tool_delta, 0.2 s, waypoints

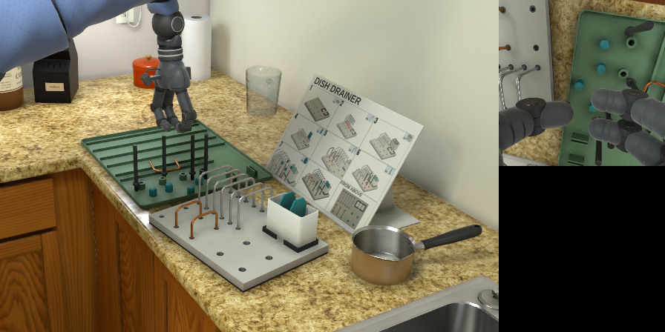R -153 662 1591, 8 99 -10, -59 13 79, 14, tips 0 -19 158, 15 18 160, -15 18 160. Base. Camera 839, 2 43 90, 100 -4 0

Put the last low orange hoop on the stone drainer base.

R481544490499500500500t500500500i500500500m500500500 B500500501
